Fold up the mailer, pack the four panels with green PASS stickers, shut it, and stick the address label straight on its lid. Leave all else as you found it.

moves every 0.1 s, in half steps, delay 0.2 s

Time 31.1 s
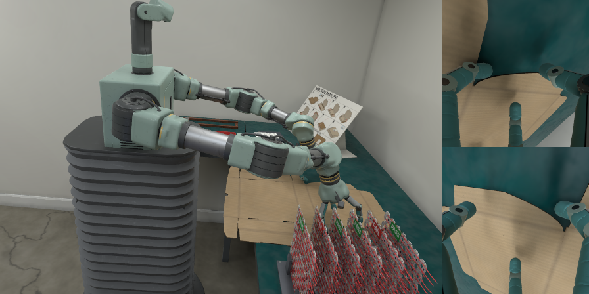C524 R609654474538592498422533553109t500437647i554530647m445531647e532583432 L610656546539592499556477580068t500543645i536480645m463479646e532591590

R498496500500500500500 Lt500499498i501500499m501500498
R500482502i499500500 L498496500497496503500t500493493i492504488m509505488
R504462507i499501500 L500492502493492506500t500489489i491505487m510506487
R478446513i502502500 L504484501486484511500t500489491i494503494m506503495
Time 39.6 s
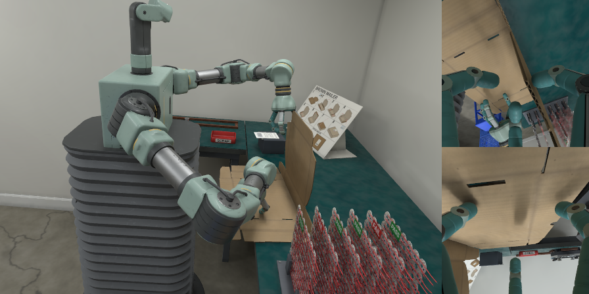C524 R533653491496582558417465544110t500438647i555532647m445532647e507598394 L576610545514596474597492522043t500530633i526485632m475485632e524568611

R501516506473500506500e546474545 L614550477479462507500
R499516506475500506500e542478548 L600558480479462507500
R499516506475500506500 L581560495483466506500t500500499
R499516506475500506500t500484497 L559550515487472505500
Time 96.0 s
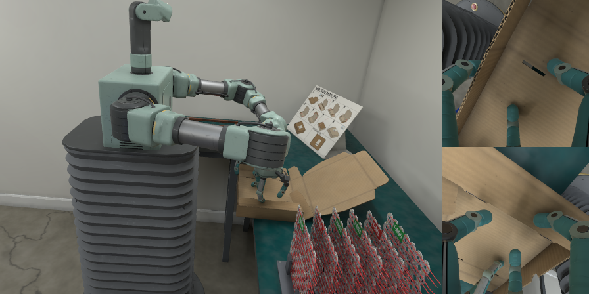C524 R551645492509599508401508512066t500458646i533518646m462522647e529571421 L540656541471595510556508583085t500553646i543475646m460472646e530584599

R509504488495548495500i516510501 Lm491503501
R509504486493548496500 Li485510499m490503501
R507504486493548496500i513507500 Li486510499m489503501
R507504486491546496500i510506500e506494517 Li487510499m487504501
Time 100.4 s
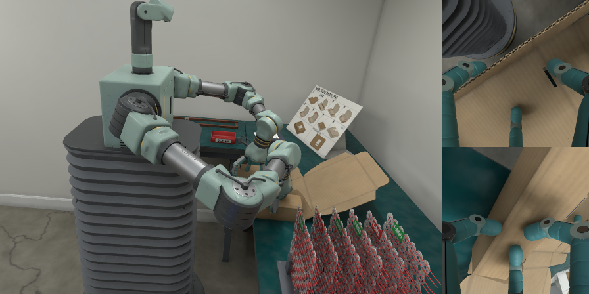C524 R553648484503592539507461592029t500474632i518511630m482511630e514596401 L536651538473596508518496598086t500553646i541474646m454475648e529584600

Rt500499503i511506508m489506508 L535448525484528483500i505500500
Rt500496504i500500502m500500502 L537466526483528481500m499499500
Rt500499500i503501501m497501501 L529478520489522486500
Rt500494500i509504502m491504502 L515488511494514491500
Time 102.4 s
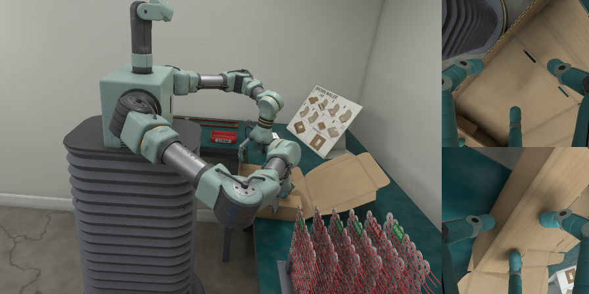C524 R553647484504592539507461592062t500463639i536520639m466519639e514596401 L543639543485599502536503593090t500553646i546474647m454474647e527575607

R498508499i495497499 L502496501500504498500
Ri495497499 L512490509494510493500
Ri496497499 L515488511494512491500
Rm501500500
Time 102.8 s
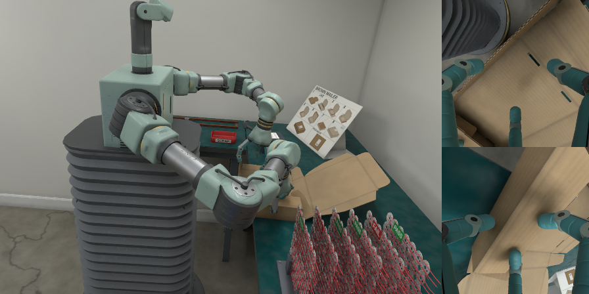C524 R553648484503592539507461592058t500463639i533519638m469518638e514596401 L542639542483599503534503594090t500553646i546474647m454474647e527575607

hold
hold
L521494501498506499500t500496500i497502500m504502500
L544490504497514497500t500488497i490506497m510506497
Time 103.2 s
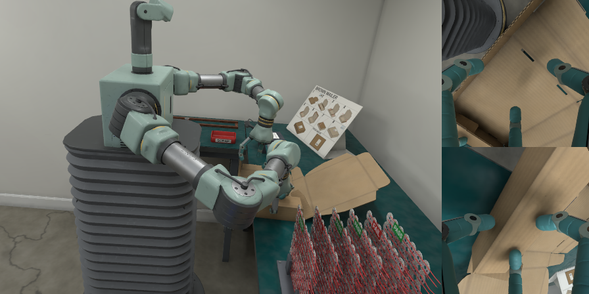C524 R553648484504592539507461592057t500463639i531519638m469518638e514596401 L544638543487599501539504592090t500553646i546474647m454474647e526575608

Ri499497501m500500501 L580484508494520493500t500488496i490506496m510506496
L601482509493524489500t500489493i489506492m511506492
L620482511492522485500t500489490i488507488m512507488
Rm499500501 L626486509492520483500t500488493i495503499m505503499
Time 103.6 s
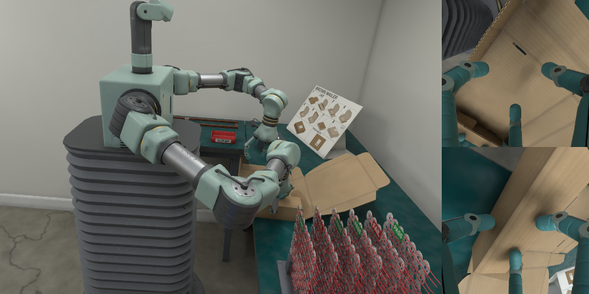C524 R553648484504592539507461592057t500463639i531518638m469518638e514596401 L553637544489599500546505589068t500542643i537479644m464479644e527572606

L627490509490514482500t500488497i487508496m513508496
Ri500498501 L627490509487510478500t500503501i498501496m502501496
L629492508486506477500t500505500i501499495m499499495
Ri501498501 L629496508484504477500t500504497i503498497m497498497
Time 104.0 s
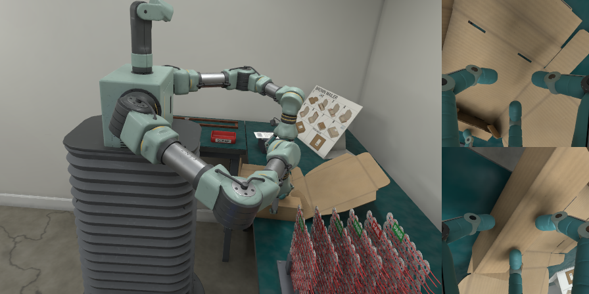C524 R553648484503592539507461592056t500463639i531518638m469518638e514596401 L576634545498600495556505582039t500528636i525486637m476486637e530571600

Rm498500500 L625504507482496477500t500497496i500500498m500500498
L615512508478488478500t500492498i489507494m511506494
Ri502498500 L596522506475476483500t500501501i500500499m499500500
L579530506474468488500t500498499i499500500m501501500
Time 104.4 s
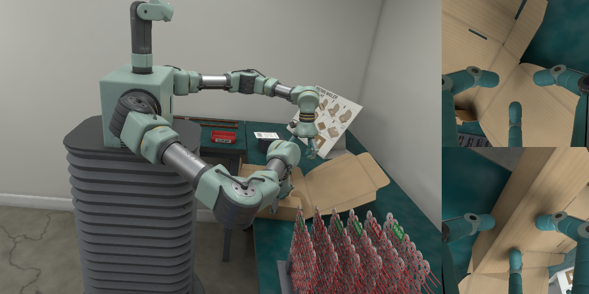C524 R553648484503592539507461592057t500463639i531518638m469518638e514596401 L599634546510598485558506581043t500531633i525485632m475485632e533574592

Rm499501501 L566536503471464492500t500502499i505497503m495497503
Ri502498501 L555534499470468495500
L540526495471478499500
L528516489473492498500
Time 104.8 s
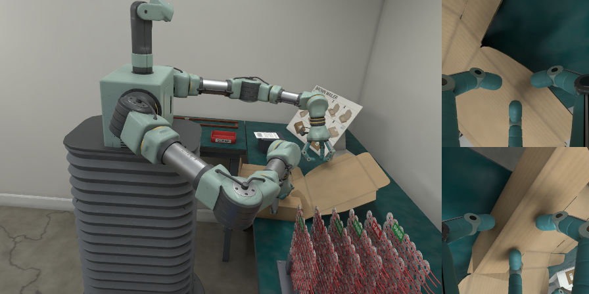C524 R553648484503592539507461592057t500463639i531518638m468518638e514596401 L614640547520594473543517589040t500529633i524486632m476486632e535582584

Ri502498501 L519508483477500497500
Rm498501501 L504506474478512495500
Ri503498501 L491502461479522491500m499500500
L477498462487532487500t500499500
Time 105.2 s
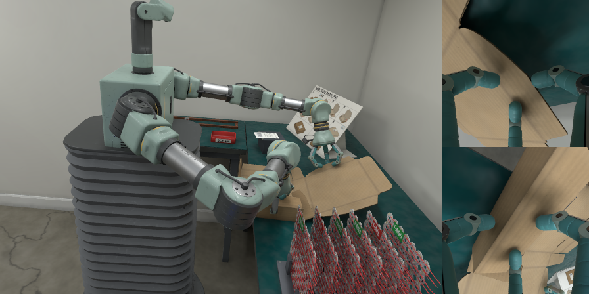C524 R553648484504592539507461592057t500463639i531518638m468518638e514596401 L620643545522588459538531587043t500531633i525486633m475485633e536584573

L469492472496536482500
L465480498508538480500
L459472510511538479500
L454462513516540480500
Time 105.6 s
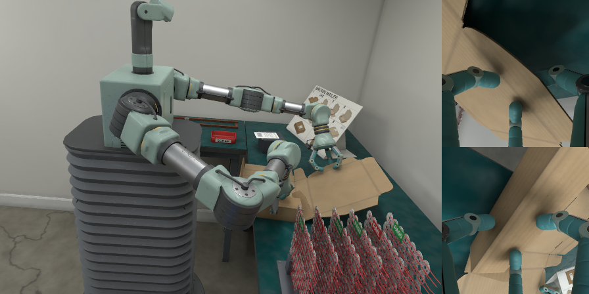C524 R553648483504592539507461592058t500463639i532518638m468519639e514596401 L618643538521584449556532576043t500530633i525486633m474485633e535587581

L449458512519538483500
L444456513524536488500
Rm499500500 L437458513529534491500
Ri503499501 L429460515529534491500
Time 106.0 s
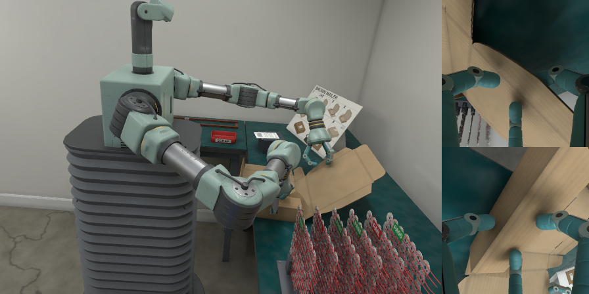C524 R553648484504592539507461592058t500463639i532518638m468519639e514596401 L610637541519586453576518563043t500530633i525486633m474485633e532584594

L423462514526536490500
L418466517524538490500
L412472519522540491500
L410482519520538491500t500499499
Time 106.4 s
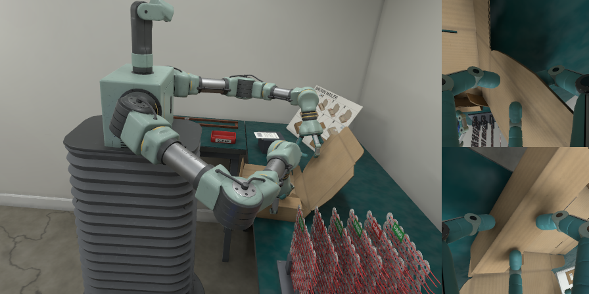C524 R553648484503592539507461592058t500463639i532518638m468519638e514596401 L598631544516592464588503547043t500530633i525485633m474485633e528577604

L412488517519536493500
L425496514516532496500
L440500508512524499500t500497499
L462502503508516500500t500496499
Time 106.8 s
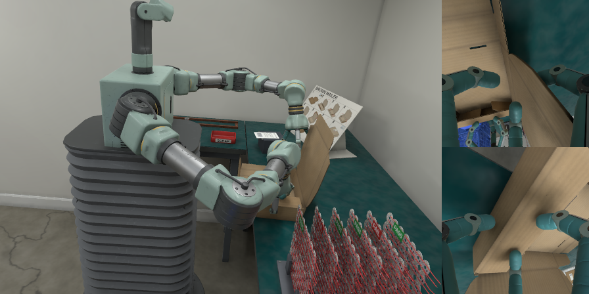C524 R553648484503592539507461592058t500463639i533518638m467519638e514596401 L584628548515595472596492526045t500532633i525485633m474485633e523573614

R500502498i501502502m501500500 L479502499t500495498
Ri500502502 L491502496505504503500
Ri500503502 Lt500494498
Ri499503502 Lt500493498
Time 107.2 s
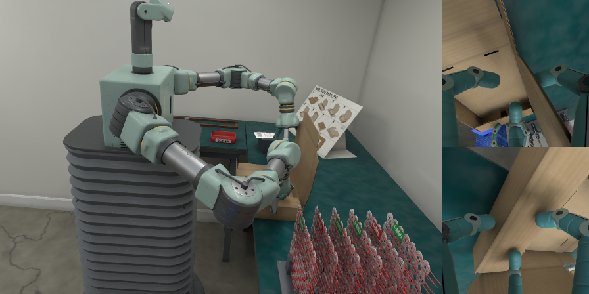C524 R553648484503592539507461592059t500463639i534516638m467519638e514596401 L578628550514596474598490518045t500533633i525485633m474485633e521572616

L498498499500500500500
Ri498502501 Lt500493498
Ri498502501 Lt500494498
Lt500496498
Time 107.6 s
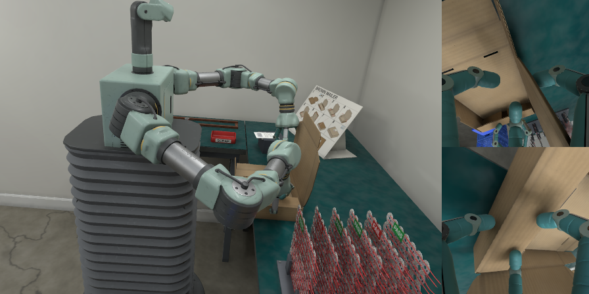C524 R553648484503592539507461592059t500463639i534519639m468519638e514596401 L578628550514595474598490517043t500530633i525485633m474485633e521573617

hold
Ri498500500 L498498499500500500500
Lt500498499
hold
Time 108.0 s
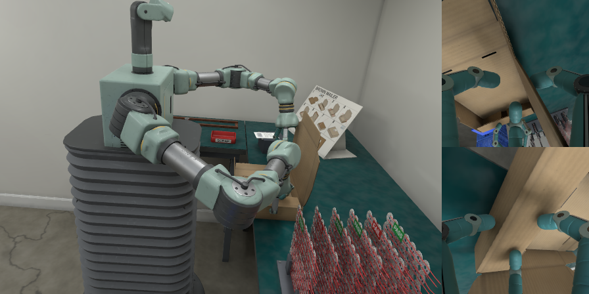C524 R553648484503592539507461592059t500463639i533520639m468519638e514596401 L578628550515595474598490517042t500528632i525485633m474485633e521573617

Ri498499500 Lt500499499
L498498499500500500500
Ri498498500 Lt500500499
hold
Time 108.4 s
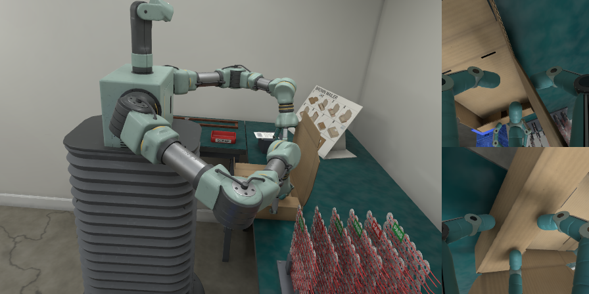C524 R553648484503592539507461592059t500463639i532520639m468519638e514596401 L577628550515595473598490517042t500528632i525485633m474485633e520573617

hold
hold
R497512505490500500500t500503496i495496494m504497494 Lt500504504i506496505m494496505
R495524512478498501500t500504494i496496494 Lt500511513i510494512m490494512
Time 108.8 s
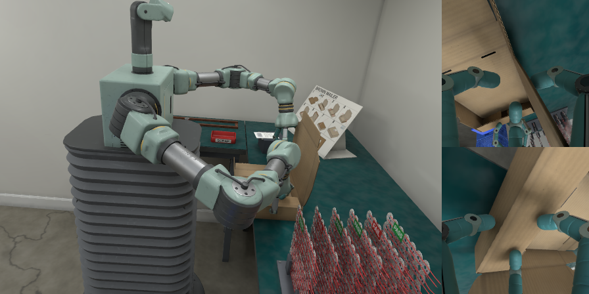C524 R553648484503592539507461592059t500463639i532520639m468519638e514596401 L577628550515595473598490517042t500529632i525485633m474485633e520573617

R495532512466496502500t500504495i496496495m504497495 Lt500518515i511494511m490494511
R496534507461498501500i495496498m505497499 Lt500513510
R496534501461500501500t500499502i495497500m505497500 L503500495504500501500t500507503
R495534497461500501500t500496505 L510500489507502504500t500499498m500500501
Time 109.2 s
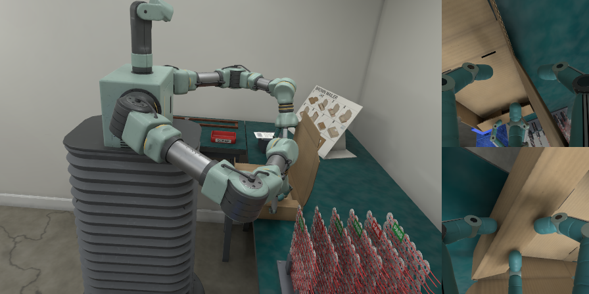C524 R553652485502597524506476597049t500467633i528516633m472516632e520593408 L577628550515595473598490518070t500545647i537479645m463479644e520573617

R495538495460500503500i497497501 L526500488t500494496
R496544491460500505500i498497502m502497502 L540500495t500493495
R497548488464502504500 L548502528
R498552484468502503500 L543500562504498499500t500498499
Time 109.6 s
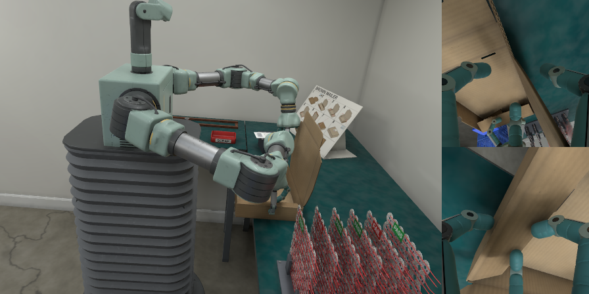C524 R552653486502600503505497600047t500462638i524515628m476515629e527588419 L581628550513596475598491517068t500541644i538479645m463479645e523572613

R496554482476502504500i501499505 L521498581508490500500t500503502
R493554481482502504500i506501506m499499506 L492500578515480501500t500504503
R491554480489502505500t500510496i502498506m498500506 L466502555519470502500
R491552480t500521488i492493501m508495501 L454504530523464501500
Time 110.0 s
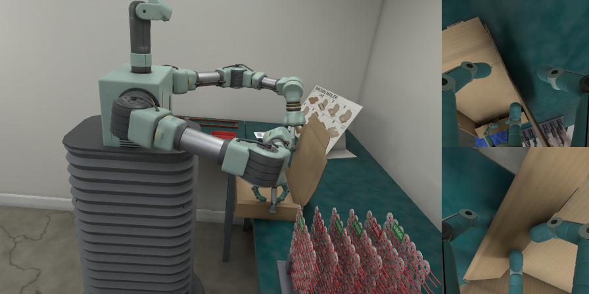C524 R553655487502599489506511599044t500460639i521515624m479513624e530585426 L585628562514597479597491521069t500542644i538479645m463479645e521571616

Rt500529482i484488496m516490496 L451504512521464501500
R491550481493502504500t500531481i482487494m519488494 L458504504518468500500
R492548483t500528484i486487497m514489497 L469502501512478499500
R491544490493500504500i493490502m507491502 L480500501508486500500
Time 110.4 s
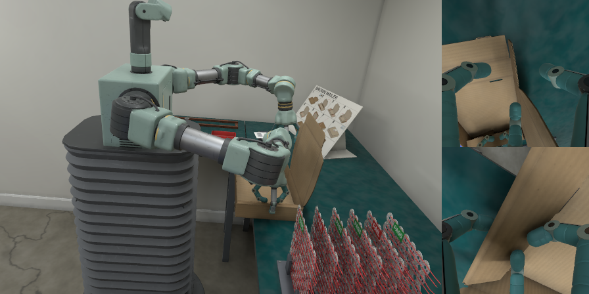C524 R553656485501599488506512599028t500466634i511512619m489512618e530586427 L577629567517598494591487540069t500543645i538479645m463479645e518569620

R491542490t500524488i496491505m502493507
hold
hold
L501500498
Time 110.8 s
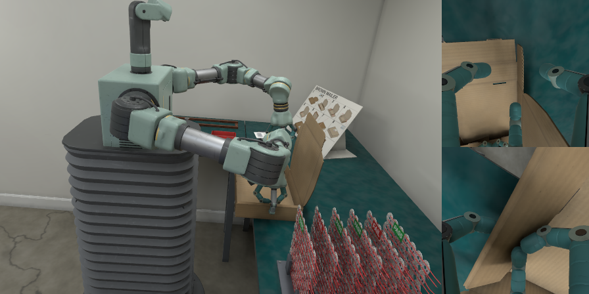C524 R553656485501599485506515599023t500467634i509511618m493509617e531585428 L574629567517599498588485545069t500543645i538479645m463479645e518568620

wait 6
R491544490
L503498495
hold
hold
hold
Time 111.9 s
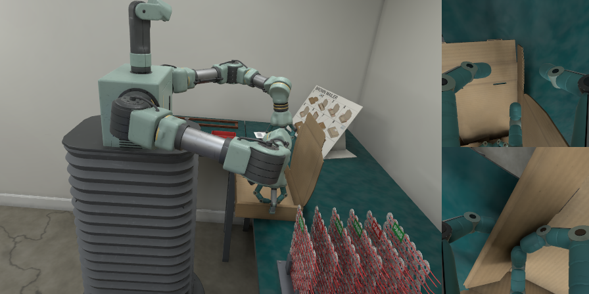C524 R553656485501599485506515599023t500467634i509511618m493509617e531585428 L575630567517599498588486545069t500543645i538479645m463479645e518568620

R491538490 L490502494500492502500t500504502i503498502m496498502
R491530490 L477504489499484504500t500510502i508495502m491495502
R491524490 L457506482498474509500t500509501m492495501
R491520490t500524485i495492502m503494504 L443506477497466513500i505497500
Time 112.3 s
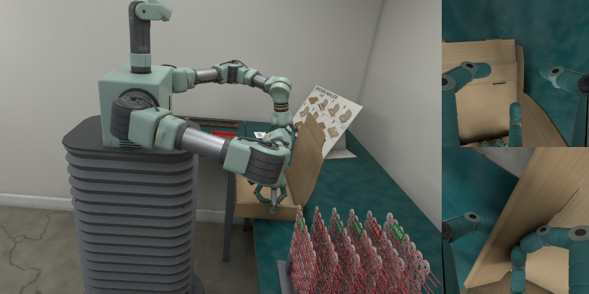C524 R553656485501599485506515599023t500467634i509511618m493509617e531585428 L574630567517599499587486547074t500545646i539478646m461478646e518568620

R491520490 L433508471496460517500
L431512469498458517500
L430512463498458519500
L431512461500458518500
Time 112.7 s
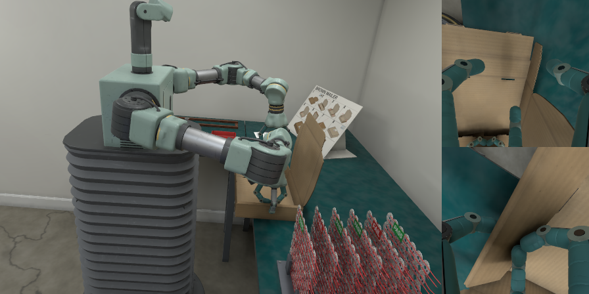C524 R553656485500599485506515599023t500467635i508511620m493509619e531585428 L564631563509600499577494564089t500553647i546474647m454474647e518570621

L432514455503460520500
L435516450505460521500
L435516441508462525500
L437516435510464526500
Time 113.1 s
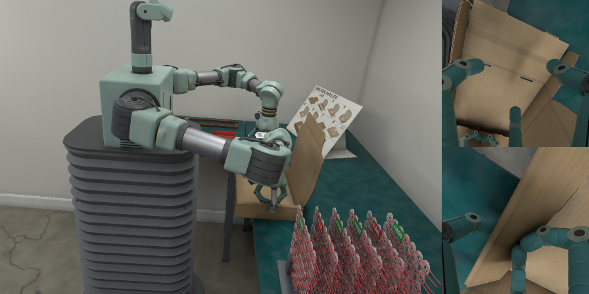C524 R553656485500599486506514599023t500468635i508511620m493509619e531585428 L552634557498600501558501581089t500553647i546474647m454473647e521573617

L439520432513468528500
L443524431515468527500
L451538442516468523500
L462552452514468515500
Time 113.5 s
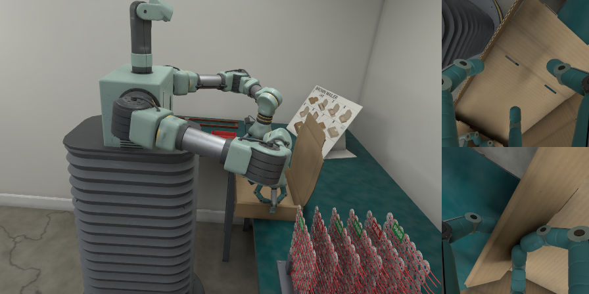C524 R553656485500599486506514599023t500468634i508511620m493509619e531585428 L540638546482598505539503592089t500553647i546474647m454473647e527578607

L475564471510472508500
L486566483507478503500
L494556493504486501500
L499544496
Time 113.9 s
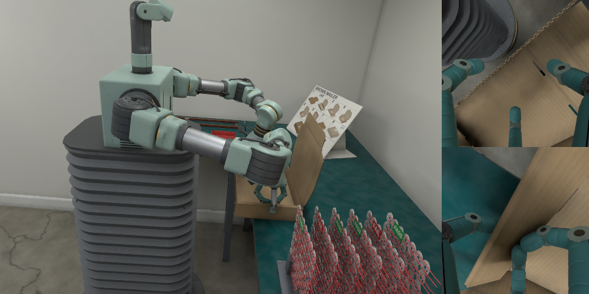C524 R553656485500599486506514599023t500468634i508511620m493509619e531585428 L534647539471595508521498598089t500553647i546474647m454473647e529587600

L505532497
L508524498
L508518498500500498500
L506514501
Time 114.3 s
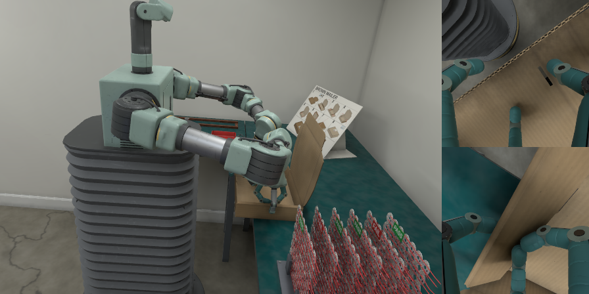C524 R553656485500599486506514599023t500468634i508511620m493509619e531585428 L534655538471595508517496598089t500553647i546474647m455474647e528591599

L502512501m495499501
Lm493499501
Lm491499501
Lm489499501
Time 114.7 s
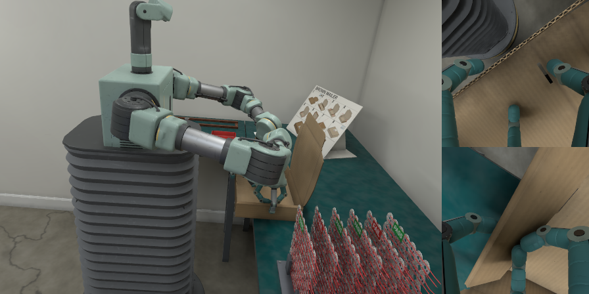C524 R553656485501599486506514599023t500468634i508511620m493509619e531585428 L535656538472596507517497599086t500553647i546474647m460474645e528592599

Lm488499502
R492520492t500523486i495492500 Lm487499502
R492512494499500502500t500518491i500495505m498496506 Lm486499502
R493502496502500501500t500507499i510501511m488504514 Lm485498502
R493494497507500503500t500498503i520509517m480508516 Lm484498501
R494488499511500502500t500495503i523508515m477510516 Lm482498501
R495488497513498501500t500496501i527508514m475511514 Lm481497501
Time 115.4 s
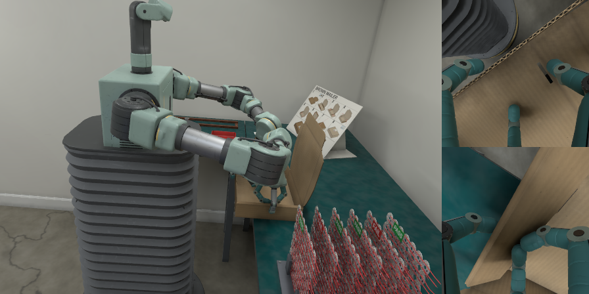C524 R553655485500599487505513599024t500467636i508512623m492510622e530585426 L535656538473596507517498599086t500553647i546474647m460474646e528592599

R499490494514498499500i526507510m474510511 Lm480497501
R500492492516500500500t500499499i521505507m478507507 Lm479497500
R500490492522500499500t500500499i515502504m493500502 Lm478496500
R498490492525500500500t500501500i508499501m506496498 Lm477496500
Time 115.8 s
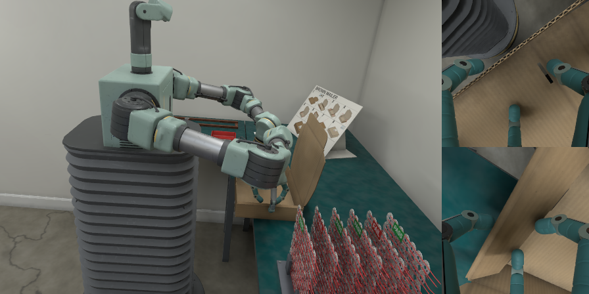C524 R552652485501600495504505600065t500462638i535522639m464522640e528585421 L535656538472596507517498598087t500553647i546474647m459475646e528592599

R500490490526500498500i502497501m510495498 Lm476495500
R500490492524500498500i498496499
R500490492524500498500i494495499 L503512503503502503500m475495499
R501490494522500499500t500499500i492495498 L503512503503506503500m474494499
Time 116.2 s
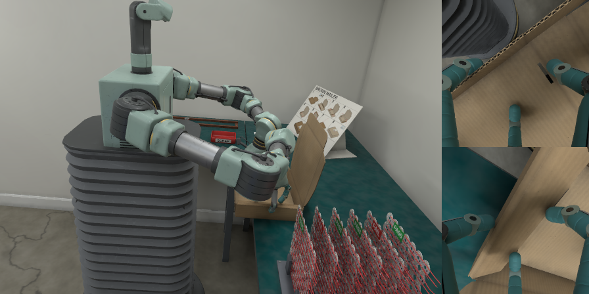C524 R552651484501599510505490599069t500463638i545523642m466520639e523589413 L535656538472596507517498598087t500553647i546474647m458475646e528592600

R503490493523500501500t500499501i491495498 L505512505501510504500m473494499
R503492493522500499500i492496498 L508512506499514504500m473494498
R504494491522500499500i493497498 L509514510499518504500m472493498
R501496494518500498500t500501500i494498499 L509514512499520504500
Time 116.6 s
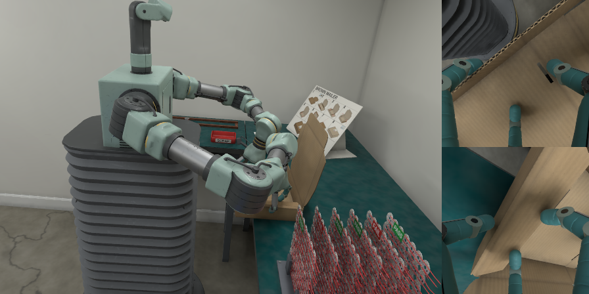C524 R552649483501597524505476597062t500462639i537519640m467519639e519592406 L535655538472596507521499598088t500553647i547473647m457476647e528591599

R501498496512500499500i495499499 L509516512499522504500m474493498
L509516512497522505500i497503500m475493498
L509516512497522507500i496504500
Ri499500500 L509516512499522506500i494505500m478494498
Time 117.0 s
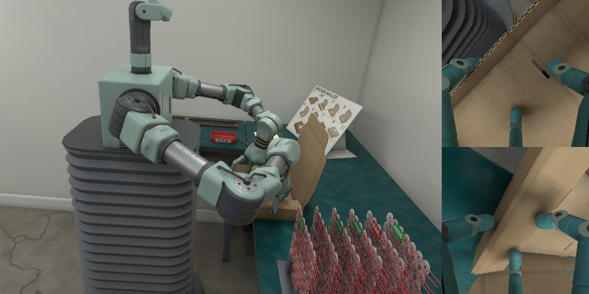C524 R552648482502594534504466594057t500463639i531517638m467519639e515595402 L536655539473596507533502594094t500553647i549471646m452474646e528590600

Ri500501500m500500499 L509518510499522506500i493506500m481493498
L508518508501520506500i492507500m483494498
R500498500 L506518507501516506500i492508500m486494499
Ri501501501 Li491509500m488495500
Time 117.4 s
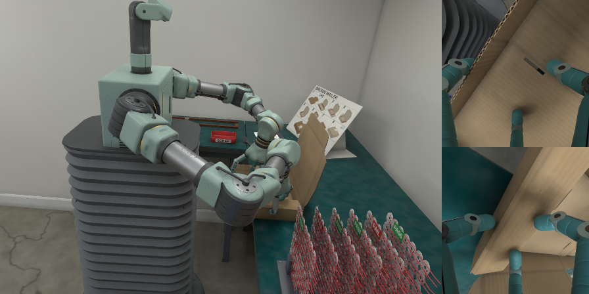C524 R552648482502594534504466594056t500463639i530517638m468519638e515595402 L538656540474596507545506589098t500553647i549469646m446474646e528588601

Ri502501501 Li491511500m490495500
L499516504508502506500i490512500m492495501
Ri502501501 Lm493496501
Ri502501501 Li489513499m495496501
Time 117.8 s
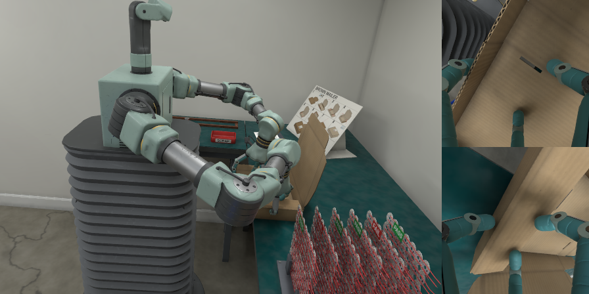C524 R553648482502594534504466594057t500463639i530518638m468519638e515595402 L539656540474596506549508587098t500553647i549469646m445474646e528588601

Ri502501501 Lm497496501
Li488513499m498496502
Ri503501501 Li488513499m499496502
R499502502i503501500 Li487514499m501496502
Lm502496502
Ri502500500 Li486515498m504496502
